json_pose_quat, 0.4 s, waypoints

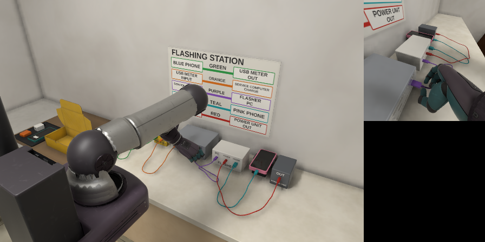R 646 67 969, 47 7 -88, 2 -100 -6, 5, tips 18 33 107, 18 62 108, 6 43 74, -10 40 66, -21 39 60. Base. Camera -258 -480 1723, 73 50 -47, 56 -83 -2
{"arm": {"position": [0.646, 0.067, 0.969], "rotation": [0.034, -0.969, -0.003, -0.245], "gripper": 0.005, "thumb": [0.018, 0.033, 0.107], "index": [0.018, 0.062, 0.108], "middle": [0.006, 0.043, 0.074], "ring": [-0.010, 0.040, 0.066], "little": [-0.021, 0.039, 0.060]}, "base": [0.000, 0.000, 0.000]}

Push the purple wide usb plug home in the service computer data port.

{"arm": {"position": [0.600, 0.065, 1.017], "rotation": [0.014, -0.960, -0.005, -0.280], "gripper": 0.032, "thumb": [0.013, 0.014, 0.113], "index": [0.015, 0.082, 0.114], "middle": [0.006, 0.044, 0.074]}}
